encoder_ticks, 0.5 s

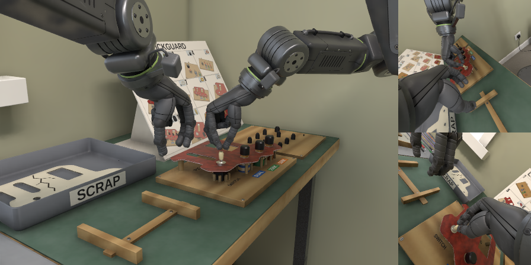R joints 58 27 -84 115 31 -68 57, 432 39 72, -2 5 -100, 82 58 2, 0, tips 12 31 104, 19 41 105, 5 47 106, -8 34 53, -18 33 48. L joints 82 73 -104 129 83 -38 -14, 384 178 108, 0 0 -100, -38 92 0, 40, tips 13 -13 104, 20 -66 105, 6 -65 105, -8 -34 56, -18 -33 50. Torso joints 797. Base. Camera -68 461 273, 78 -57 -26, -59 -81 1
2706,2360,1087,3360,2401,1277,2691,0,12,31,104,19,41,105,5,47,106,-8,34,53,-18,33,48,2980,2874,861,3511,2990,1613,1886,40,13,-13,104,20,-66,105,6,-65,105,-8,-34,56,-18,-33,50,797,0,0,2048

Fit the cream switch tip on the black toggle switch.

2709,2359,1089,3364,2405,1273,2692,22,12,21,104,20,58,106,5,58,106,-8,34,55,-18,33,49,2980,2874,861,3512,2990,1612,1887,43,13,-10,104,20,-69,105,6,-68,105,-9,-34,56,-17,-33,50,797,0,0,2048
